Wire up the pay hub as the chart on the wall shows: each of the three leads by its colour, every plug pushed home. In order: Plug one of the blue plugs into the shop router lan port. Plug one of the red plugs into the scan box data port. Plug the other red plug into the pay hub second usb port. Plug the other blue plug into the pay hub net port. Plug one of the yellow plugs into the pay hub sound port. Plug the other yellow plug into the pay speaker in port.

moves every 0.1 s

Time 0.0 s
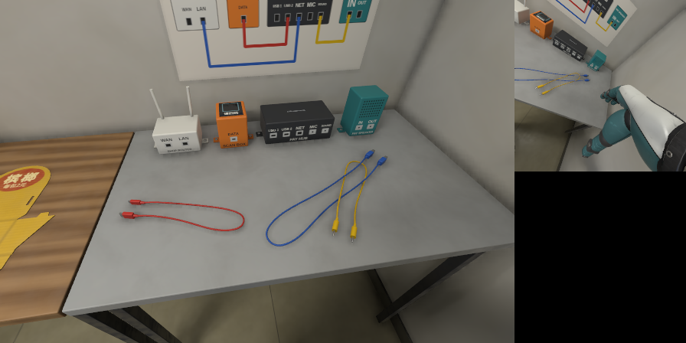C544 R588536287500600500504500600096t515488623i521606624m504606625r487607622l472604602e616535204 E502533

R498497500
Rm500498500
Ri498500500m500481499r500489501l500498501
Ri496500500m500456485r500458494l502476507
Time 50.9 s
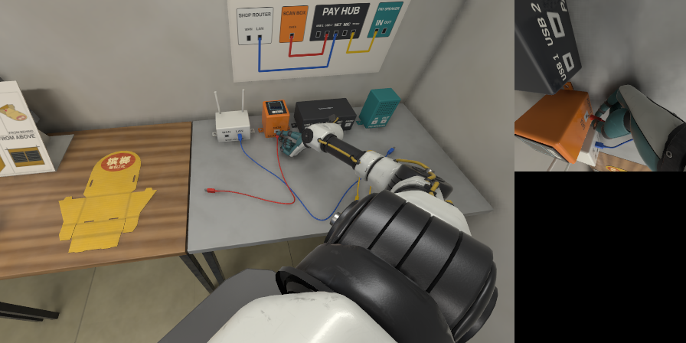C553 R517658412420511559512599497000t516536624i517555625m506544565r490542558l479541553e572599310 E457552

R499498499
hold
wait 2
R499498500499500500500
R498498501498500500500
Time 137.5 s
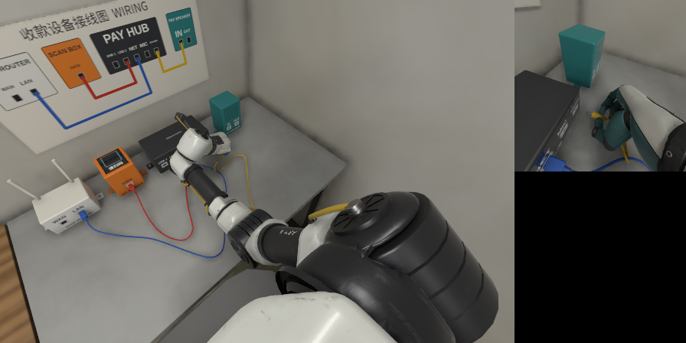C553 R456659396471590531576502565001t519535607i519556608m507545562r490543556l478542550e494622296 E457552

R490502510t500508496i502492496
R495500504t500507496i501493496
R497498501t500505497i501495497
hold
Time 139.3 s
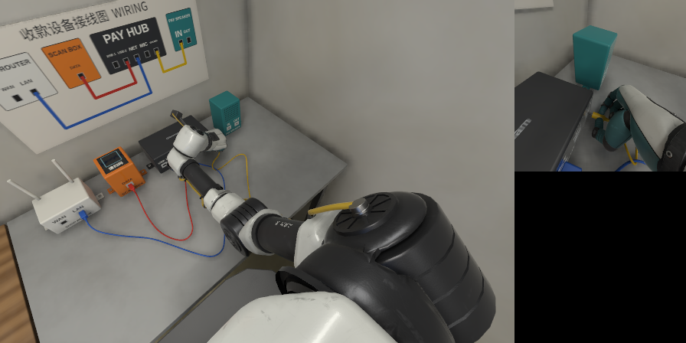C553 R451660401471590531574501567001t518535606i519556608m507545562r490543556l478542550e490618301 E457552

Rt500508497i501493496
Rt501509496i502492495
Rt501510495i502490494
Rt502516491i503485490m500500501r500500501l501500501
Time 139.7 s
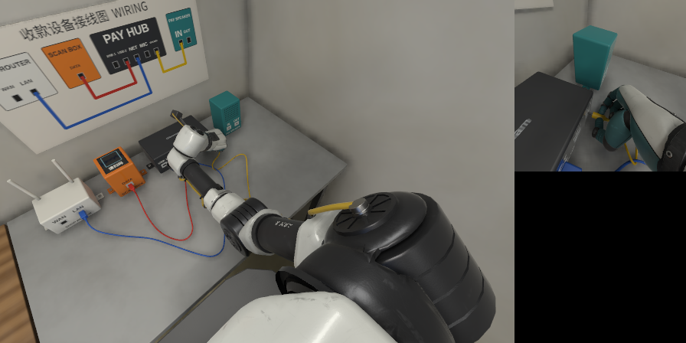C553 R451660401471590531574501567001t518535606i519556608m507545562r490543556l478542550e490618301 E457552

Rt503522486i505480485
R498498500t503523485i505479484
R497498502
R496497503m500500499r500500499
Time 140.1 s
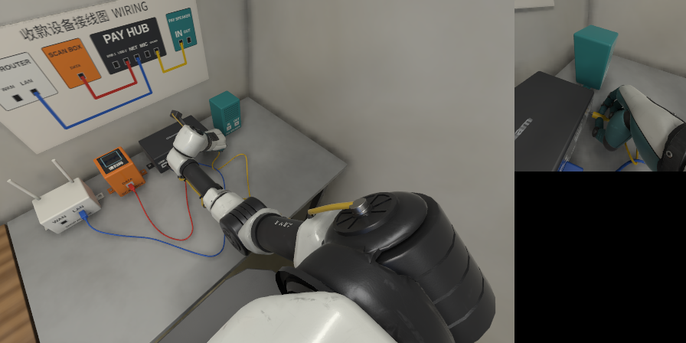C553 R451660402471591531574501567000t518536606i519556608m507545563r490543557l478542551e489617302 E457552

R496496503500501500500
R496497502500503500500
R496497502500504500500
R496497502501503500500
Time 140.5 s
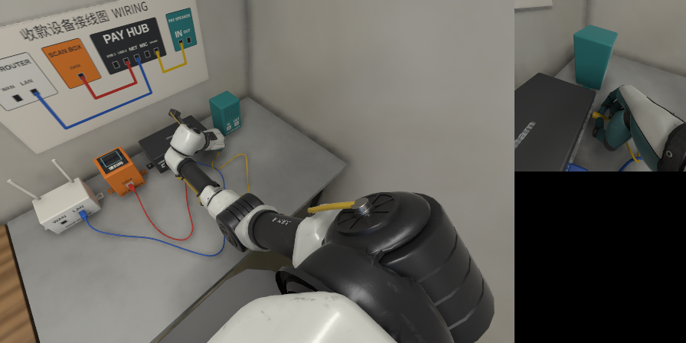C553 R450660403472591531576501564000t517536606i518556608m507545562r490543556l478542551e487616303 E457552

R496496503501503500500
R495496504500503500500
R495495504500503500500
R494496504500504501500
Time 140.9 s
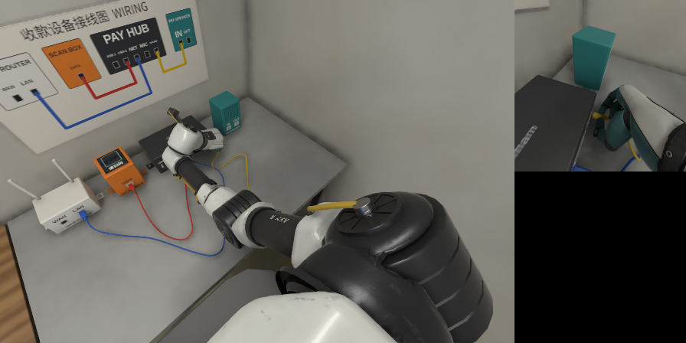C553 R449660403474591533579501562000t516536606i518556609m507545562r490543556l478542551e486614304 E457552

R494496504501504501500
R493496505501503501500
R493496505500503500500
R494496504
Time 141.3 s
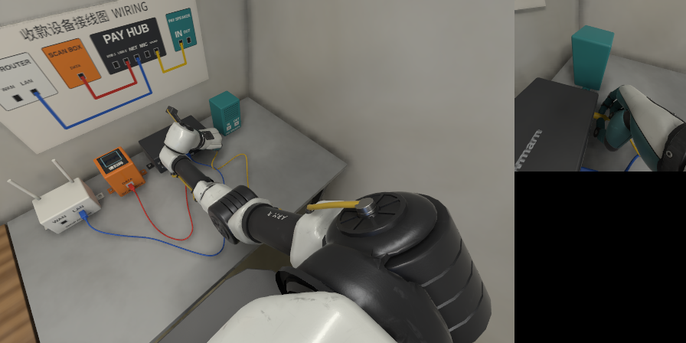C553 R448660404476591534582501557000t515536606i518556609m507545562r490543556l478542551e483612306 E457552

hold
hold
R498497501t505517490i504483488
R500498499500500500500t501506497i501493496
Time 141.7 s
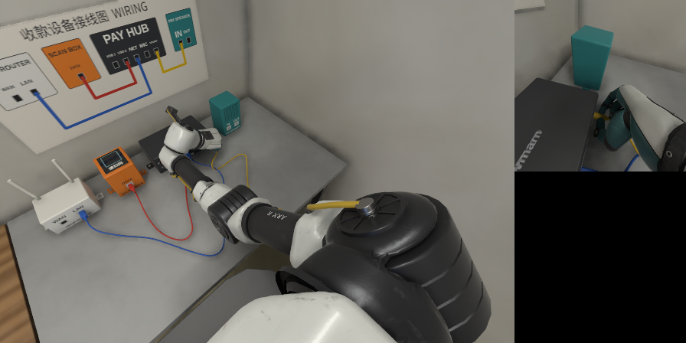C553 R448660403475591534582501557000t516536606i518556609m507545562r490543556l478542551e483611306 E457552

R501498499t500499500i500501500
Rt500497500i500503500
Rt500495500i500505500
R500498498t501491501i499509499m500499505r500499502l501498502
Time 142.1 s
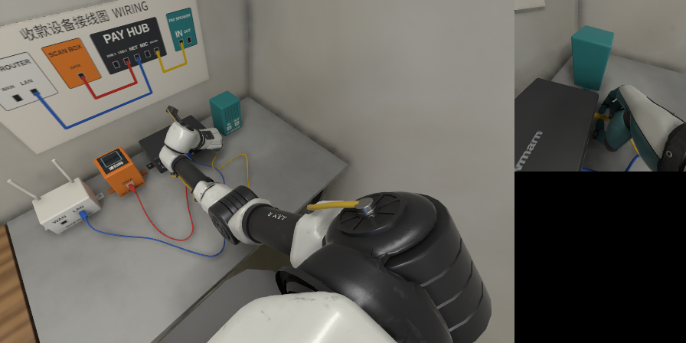C553 R449660403475591534582501557005t515532606i518560609m507545562r490543556l478542551e484612305 E457552

R501496497t501494501i499507499m500498507r500498506l500499503
R502493495t501498500i499504499m500499509r500499504l501498506
R504489494500499500500t501502500i500500499r500499503l500499505
R505485493501498500500i500499500m500500505r500498504l500500503
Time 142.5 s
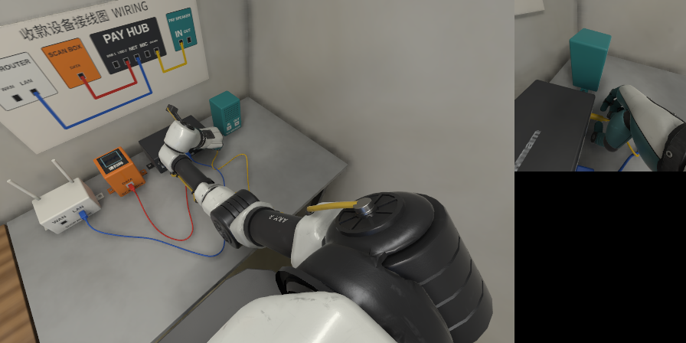C553 R450657402475591533582501558011t517529607i517565607m507543572r490541561l479539557e485613304 E457552

R507482491501495500500t501501500l500500502
R508481490501492500500l500500502
R507483491501492500500r500500502
R505488494501494500500r500501501
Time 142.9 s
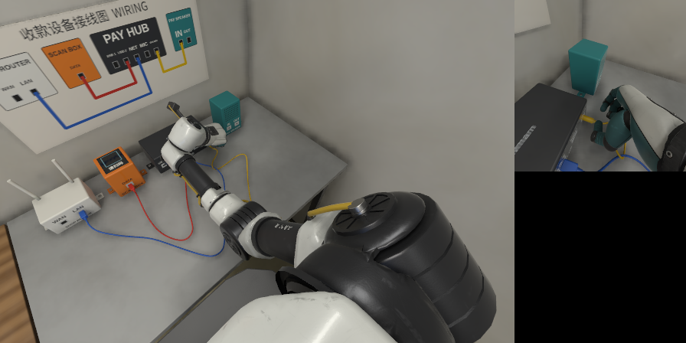C553 R453651399472590532576500565010t517529607i517565608m507543574r490539565l478539559e490619299 E457552

R502493496r500501501
R501495498501499500500r500501501
R500497498
R500498498
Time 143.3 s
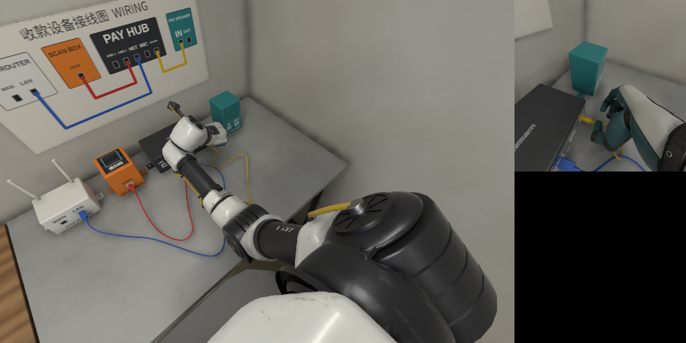C553 R453650398471590532574500567010t517529607i517565608m507543574r490540566l478540559e491620298 E457552

hold
hold
R503497496497497500500t500498500i500502500
R506496493494494499500
R511494488490489497500t500498500
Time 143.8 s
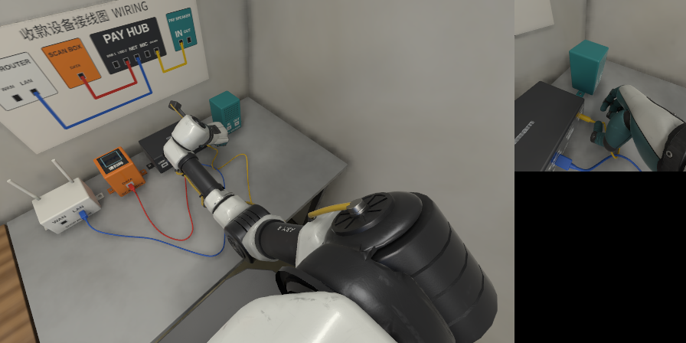C553 R454649397471591528572502570012t517528607i517566608m507543574r490540566l478540559e492620298 E457552

R515493483486484496500
R518492480484480497500
R518493479484477497500
R517494479485475498500
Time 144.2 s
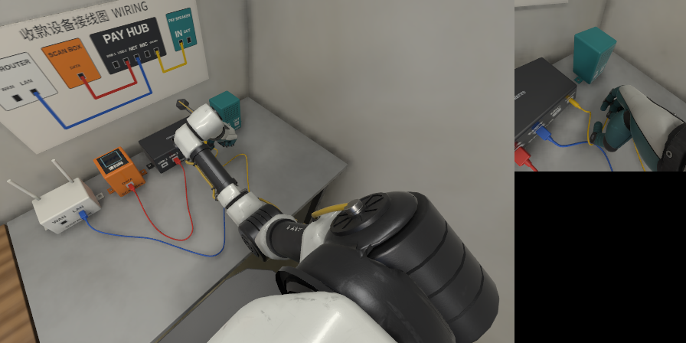C553 R460648390471595504555513582013t517527607i517567608m507543574r490540566l478540559e500623300 E457552

R517495479486474499500
R517495479487474500500
R517496479489474501500
R517497479490473502500
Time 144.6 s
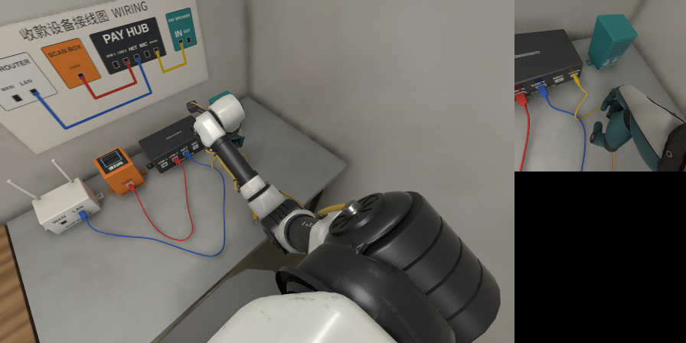C553 R468646379476593473518531593013t517527607i517567608m507543574r490540566l478540559e513623304 E457552

R516498479492473503500
R516498480493472504500
R515499480493472505500
R515500480494473505500
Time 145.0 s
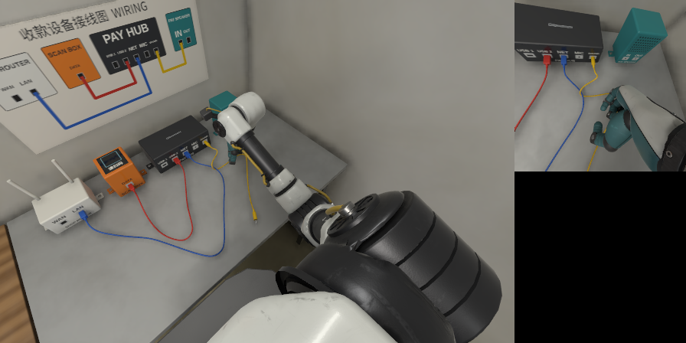C553 R475646370487589456479541589013t517527607i517567608m507543574r490540566l478540559e529622307 E457552

R514501480495473506500
R514501481496473507500
R514501481497473509500
R514502481497473509500
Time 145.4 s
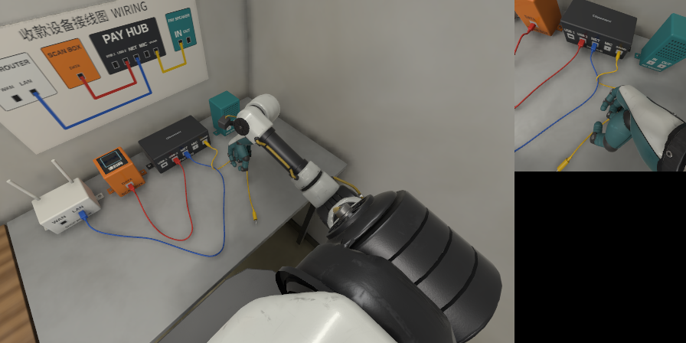C553 R481647362498585448443542571013t517527607i517567608m507543574r490540566l478540559e545617309 E457552

R514502481498474510500
R513502481498474511500
R514503481498474511500
R514504481498474512500
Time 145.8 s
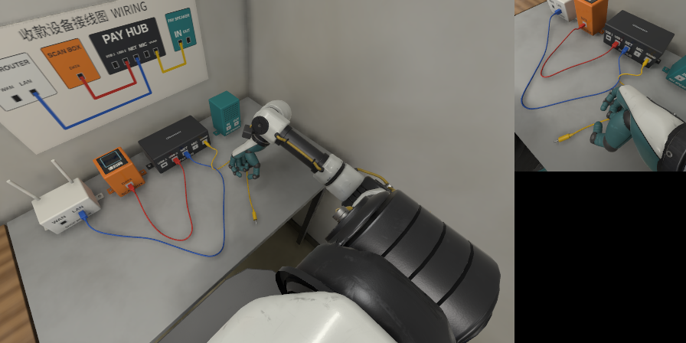C553 R487648354506584447416533543013t517527607i517567608m507543574r490540566l478540559e557610311 E457552

R514504481499474513500
R514504481499475513500
R514504482499476514500
R513505482498477514500
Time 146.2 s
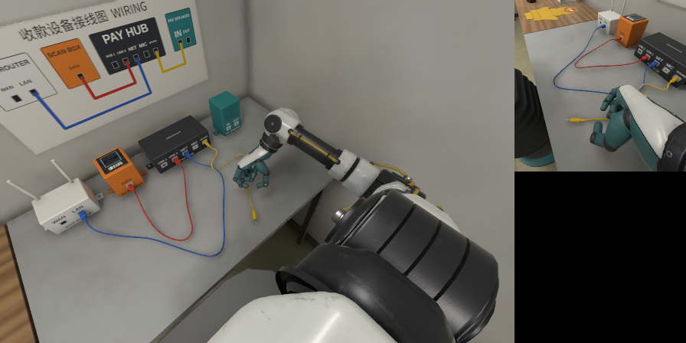C553 R493651346509585448402516509013t517527607i517567608m507543574r490540566l478540559e565605311 E457552

R512505484499479513500
R509503488499485510500
R506501492499491506500
R503500496499495503500
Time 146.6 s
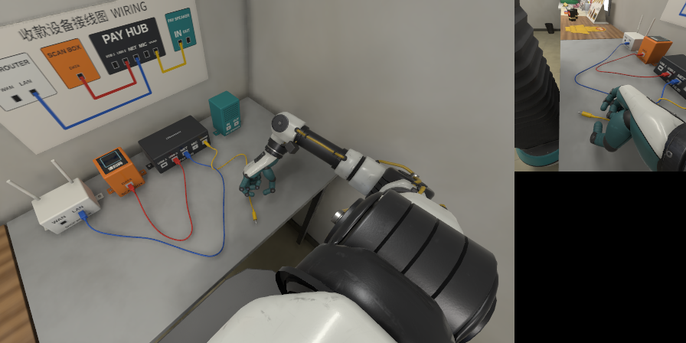C553 R497652341508586449401501486013t517527607i517567608m507543574r490540566l478540559e567603311 E457552

hold
R499499499500499501500
hold
hold
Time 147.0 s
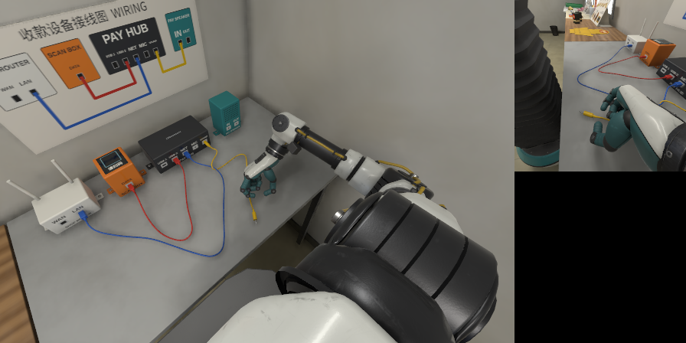C553 R497653341508586449401500483013t517527607i517567608m507543574r490540566l478540559e567604311 E457552

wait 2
R498502495
R496507491
R493515484
R491521480500499500500
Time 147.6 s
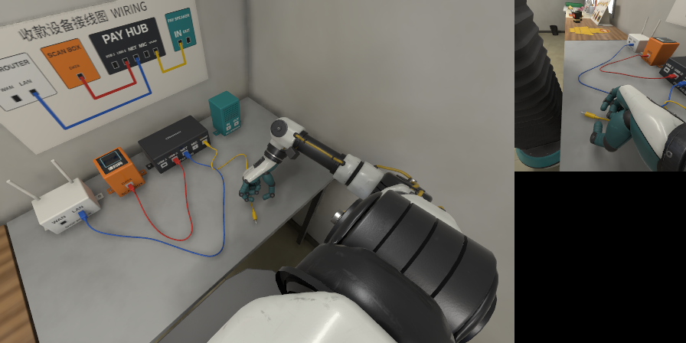C553 R496656337508586449401499483013t517527607i517567608m507543574r490540566l478540559e566606308 E457552

R492522481
R494519486
R497515492
R498512497
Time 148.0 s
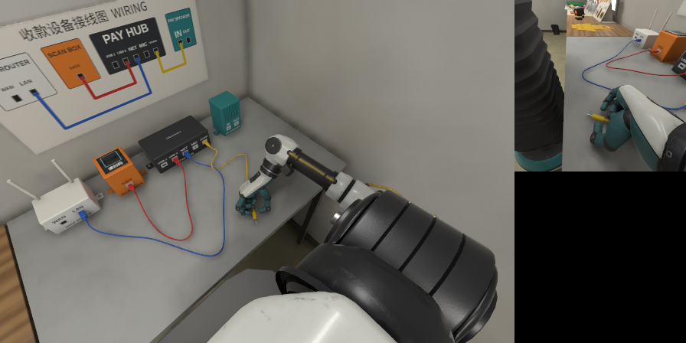C553 R493665332509586449402499482013t517527607i517567608m507543574r490540566l478540559e563613303 E457552

R499508499
R499505500
hold
hold
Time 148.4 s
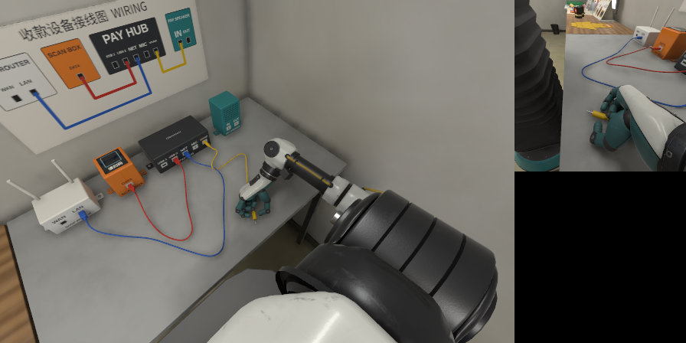C553 R493668332509586449402499483013t518527606i517567608m507543574r490540566l478540559e561615302 E457552

R500499499
Rt500505500i501495500
Ri500495500
Ri500495500
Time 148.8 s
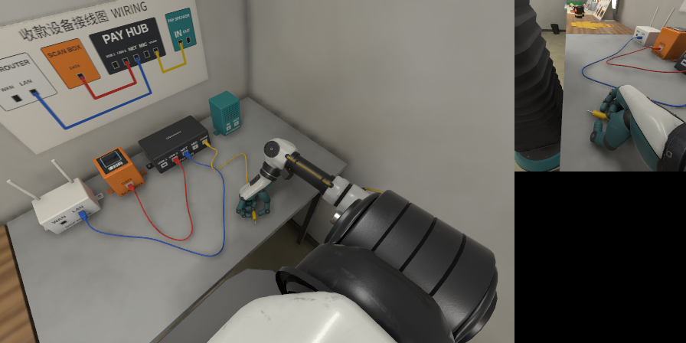C553 R493668332509586449402499482008t518530606i518563608m507543574r490540566l478540559e561615302 E457552

Ri500495500
Rt500501500i501495500
Rt500498500i501495500
Rt500496500i501495500
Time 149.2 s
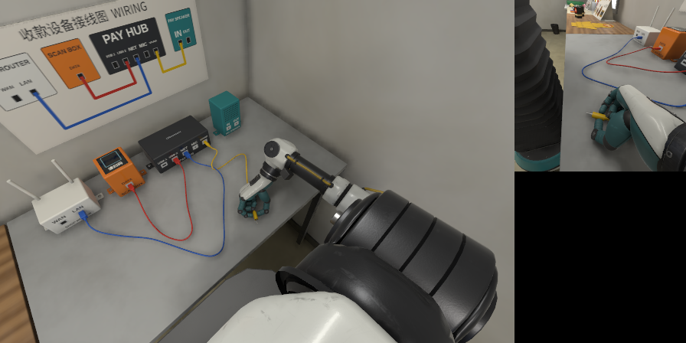C553 R493668332509586449402499482004t518532606i519558608m507543574r490540566l478540559e561615302 E457552

Ri500495500
Ri500495500
Ri500495499
Rt499501500i500499499
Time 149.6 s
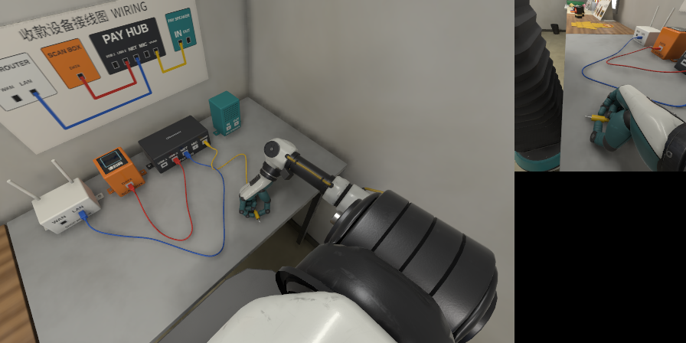C553 R493668332509586449402499482005t518528606i519553608m507543574r490540566l478540559e561615302 E457552

Rt500504499i501498498m500500499r500500498l501500499
Ri501498498m500500497r500500497l501500498
hold
Rt500502499i500497499m500500497r500500497l500500498
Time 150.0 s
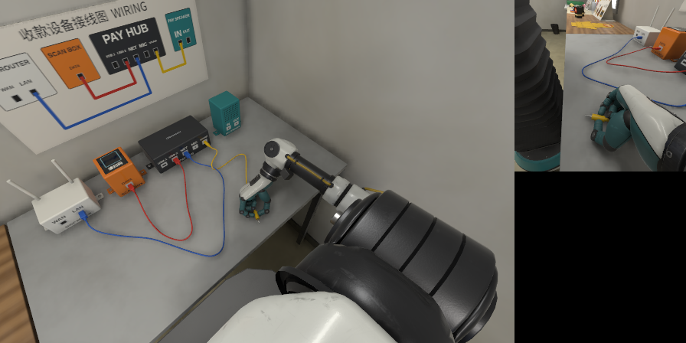C553 R493668332509586449402499482002t518531606i520553608m507543572r490540564l479540558e561615301 E457552

Rm500500497r500500497l500500498
Rm500500497l500500498
Rr500501498l500501498
Rm500501499
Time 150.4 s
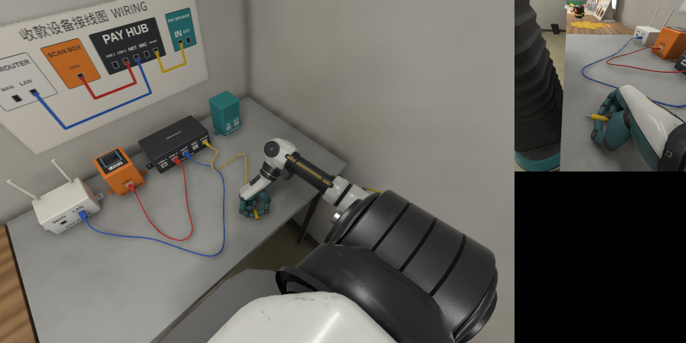C553 R493668332509586449402499482003t518531606i519554608m507544568r490541560l478541555e561615302 E457552

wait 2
R499499499502500500500t500503498i501495497m500500499
R499499499503500500500t500504498i501494497m500500498r500501498l500500498
R500499499505500500500m500500497r500501497l500501498
R500498499507500501500m500500497
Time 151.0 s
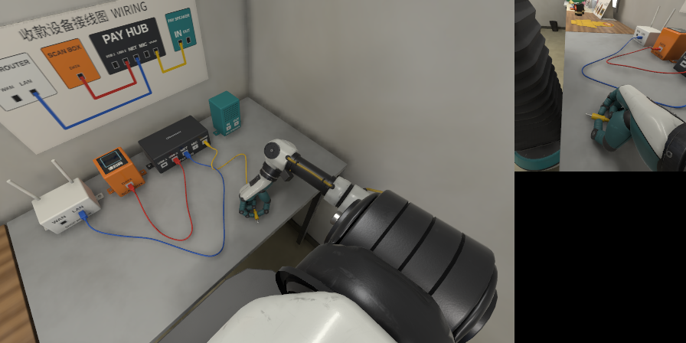C553 R493668332509588453402500482002t519532607i519554608m507544566r490542559l478541553e562614301 E457552

R499497499507500501500i501493496r500501498l500501498
R499496499505500501500m500501498r500501498
R499490500503500501500
R499484500
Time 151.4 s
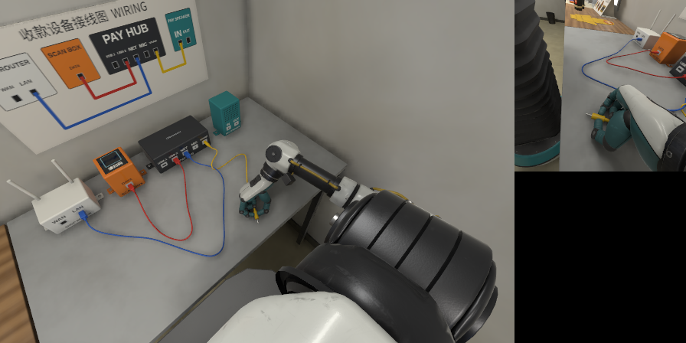C553 R493667332507591459402500482002t519533607i519554608m507545564r490543557l478542551e566612301 E457552

R499478503501504498500
R498477508500509495500
R497480515501515492500
R496486522501521489500
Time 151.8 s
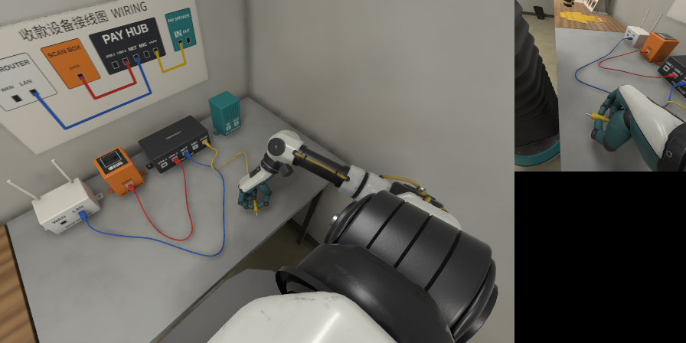C553 R493658335508591459400506494002t519533607i519554608m507545563r490543556l478542551e570606305 E457552

R496490525501526487500
R496492527501528487500
R496493526501528489500t499503497
R496493527501529489500t499504497i502492496
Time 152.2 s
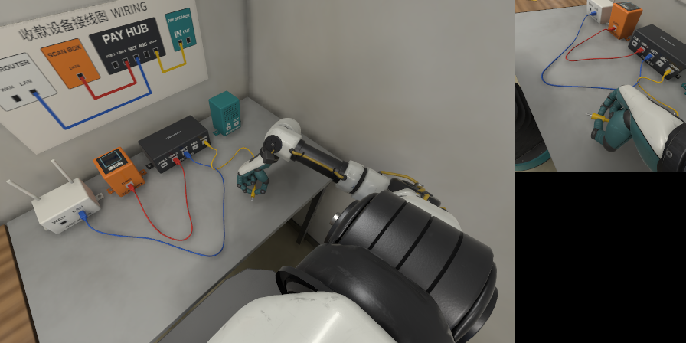C553 R492655346508590457408523531002t519533607i519554608m507545563r490543556l478542551e569606306 E457552

R496494526502529490500t499505497i502491495
R497494527502529491500t499506496i502490494
R497495526502529492500t500507495i501489493
R497496526502530493500t500509494i501488492
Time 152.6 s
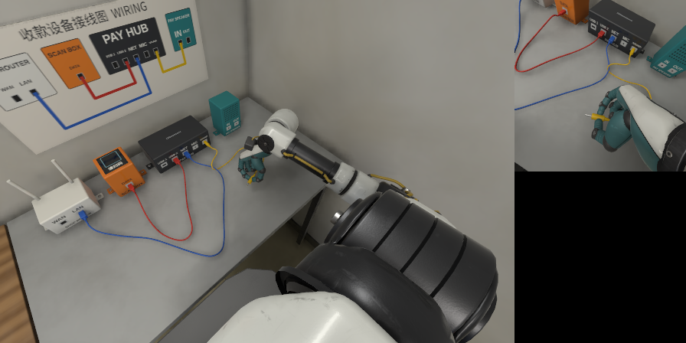C553 R490653358501590456432533566002t518533607i520554609m507545563r490543556l478542551e563610306 E457552

R497496526503530494500
R497496527504530494500
R497497526504529495500
R497498526504530496500
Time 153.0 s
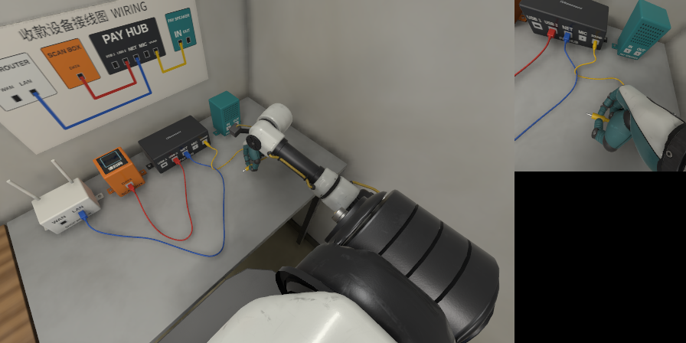C553 R489652369490592462468533589001t518533607i519554609m507545563r490543556l478542551e553617305 E457552

R498498526505530497500
R497499526506530498500
R497500526507530498500
R497500527508529499500
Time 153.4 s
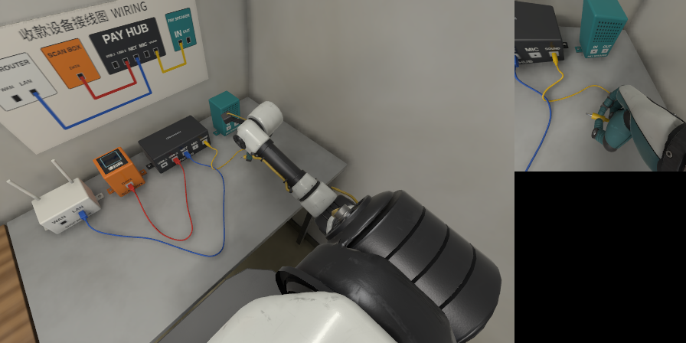C553 R488652381479595476510527596001t518533607i519554609m507545563r490543556l478542551e540622305 E457552

R497501527509529500500
R496502527510529500500
R496503527511529501500
R496503527513528502500
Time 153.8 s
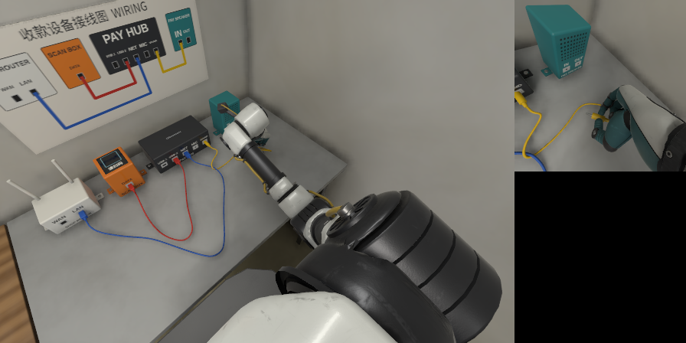C553 R487653394473596498548515587001t518533607i519554609m507545563r490543556l478542551e527624305 E457552

R496504527514526502500
R496505525514523502500
R496504518511517502500
R497502510507511502500
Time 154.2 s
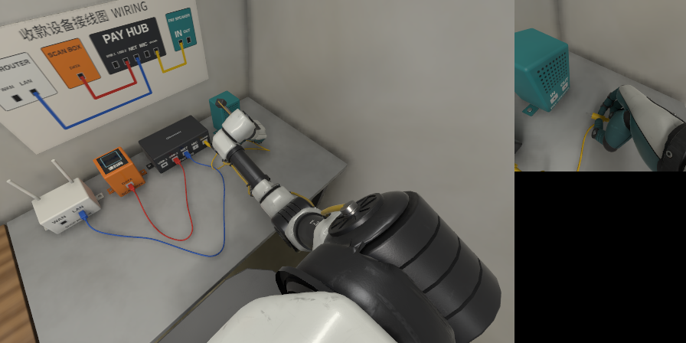C553 R486655405473593524573503569001t518533607i519554609m507545563r490543556l478542551e517623305 E457552

R499500505504506501500t500506495i502490493
R500499502t499503497i501493496m500500499
R500499500501501500500t499501497
Ri500493496
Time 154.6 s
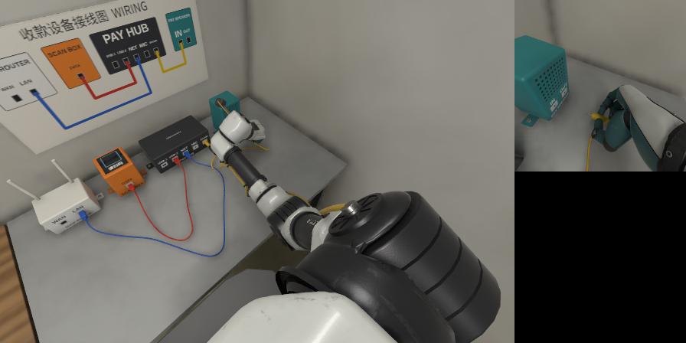C553 R485655407474592529577502564001t518533607i519554609m507545562r490543556l478542551e515623305 E457552

Rt499502498
hold
hold
hold
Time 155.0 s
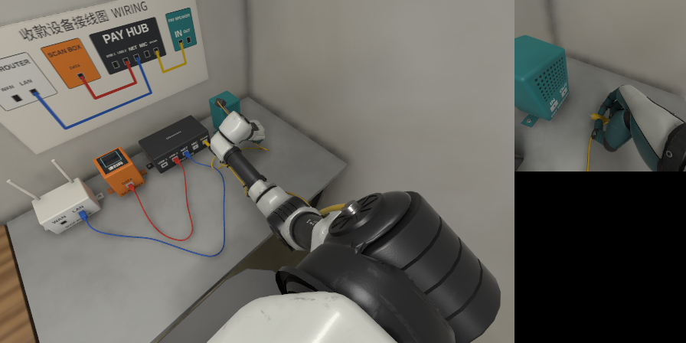C553 R485656407474592529577502564002t518533607i519554608m507545562r490543556l478542551e515623305 E457552

hold
R496500503501500501500
R490502509502500502500
R483505517503501503500
